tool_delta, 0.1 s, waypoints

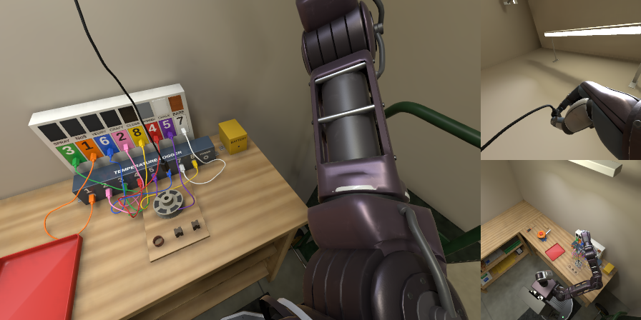R -200 -130 339, -84 43 32, -49 -87 -11, 2, tips 13 29 104, 13 49 105, 6 38 53, -8 35 47, -18 35 43. Base. Head -37 46. Camera 551, 0 72 69, 100 0 0

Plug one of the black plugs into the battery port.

R500500500500500499499t502517494i503482492m500500500r500499501l500499501 B500499500
